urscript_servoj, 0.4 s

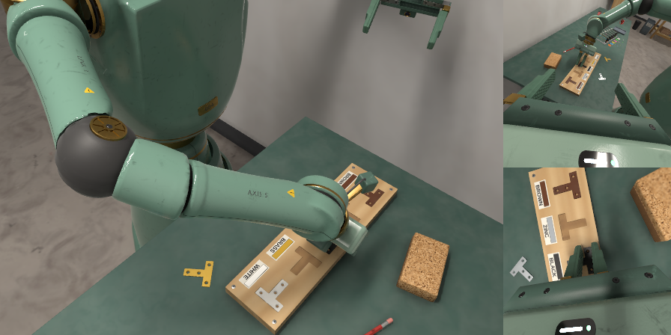R joints 96 25 -114 78 -73 49 -67, 552 -53 34, 0 52 -86, 100 0 1, 17. L joints 25 63 0 119 -84 78 -64, 444 235 271, 26 -88 -40, -95 -30 3, 110. Torso joints 286. Camera 719 -481 676, -45 50 -74, 74 67 0
servoj([1.6816, 0.4422, -1.9959, 1.3687, -1.2723, 0.8471, -1.1688]) # right
rq_move(215) # right
servoj([0.4386, 1.0973, -0.0073, 2.0727, -1.4622, 1.3572, -1.1151]) # left
rq_move(0) # left
set_torso([0.286])

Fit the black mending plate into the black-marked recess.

servoj([1.6997, 0.4543, -1.9964, 1.3934, -1.2761, 0.8504, -1.1545]) # right
rq_move(175) # right
servoj([0.4378, 1.0977, -0.0058, 2.0740, -1.4618, 1.3570, -1.1143]) # left
